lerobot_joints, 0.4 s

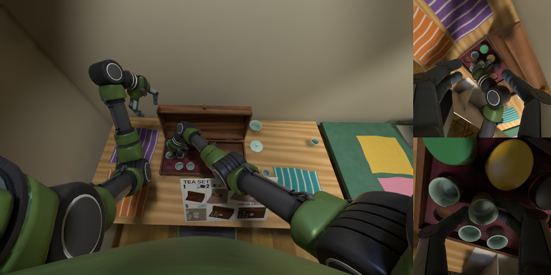R joints -38 36 35 42 -71 83, 489 185 63, 0 0 -100, 52 -86 0, 38, tips 0 -28 145, 12 27 146, -12 28 146. L joints 15 24 114 34 -108 144, 567 291 392, 0 -1 -100, 76 -65 1, 63, tips 0 41 146, 12 -39 146, -12 -40 146. Torso joints 775. Base. Head 3 60. Camera 101 6 963, 49 2 -87, 5 -100 0
{"right_j1.pos": -38.0, "right_j2.pos": 35.7, "right_j3.pos": 35.5, "right_j4.pos": 42.0, "right_j5.pos": -71.3, "right_j6.pos": 82.7, "right_grip.pos": 30, "right_thumb_x.pos": 0.0, "right_thumb_y.pos": -27.7, "right_thumb_z.pos": 144.8, "right_index_x.pos": 11.5, "right_index_y.pos": 27.0, "right_index_z.pos": 146.5, "right_middle_x.pos": -11.5, "right_middle_y.pos": 27.6, "right_middle_z.pos": 146.3, "left_j1.pos": 15.1, "left_j2.pos": 23.7, "left_j3.pos": 114.0, "left_j4.pos": 34.1, "left_j5.pos": -108.4, "left_j6.pos": 144.4, "left_grip.pos": 50, "left_thumb_x.pos": 0.0, "left_thumb_y.pos": 40.9, "left_thumb_z.pos": 145.5, "left_index_x.pos": 11.5, "left_index_y.pos": -39.4, "left_index_z.pos": 146.1, "left_middle_x.pos": -11.5, "left_middle_y.pos": -39.8, "left_middle_z.pos": 146.3, "t1.pos": 774.8, "forward.pos": 0.0, "left.pos": 0.0, "turn_left.pos": 0.0, "pan.pos": 2.9, "tilt.pos": 60.2}

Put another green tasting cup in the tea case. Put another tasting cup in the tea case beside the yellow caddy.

{"right_j1.pos": -38.0, "right_j2.pos": 38.3, "right_j3.pos": 28.1, "right_j4.pos": 43.2, "right_j5.pos": -67.7, "right_j6.pos": 79.2, "right_grip.pos": 18, "right_thumb_x.pos": 0.0, "right_thumb_y.pos": -20.0, "right_thumb_z.pos": 142.9, "right_index_x.pos": 11.5, "right_index_y.pos": 21.1, "right_index_z.pos": 145.4, "right_middle_x.pos": -11.5, "right_middle_y.pos": 19.8, "right_middle_z.pos": 144.4, "left_j1.pos": 15.1, "left_j2.pos": 23.7, "left_j3.pos": 114.1, "left_j4.pos": 34.2, "left_j5.pos": -108.4, "left_j6.pos": 144.4, "left_grip.pos": 51, "left_thumb_x.pos": 0.0, "left_thumb_y.pos": 40.7, "left_thumb_z.pos": 145.5, "left_index_x.pos": 11.5, "left_index_y.pos": -39.8, "left_index_z.pos": 146.1, "left_middle_x.pos": -11.5, "left_middle_y.pos": -40.5, "left_middle_z.pos": 146.3, "t1.pos": 774.9, "forward.pos": 0.1, "left.pos": 0.0, "turn_left.pos": 0.0, "pan.pos": 3.0, "tilt.pos": 60.2}
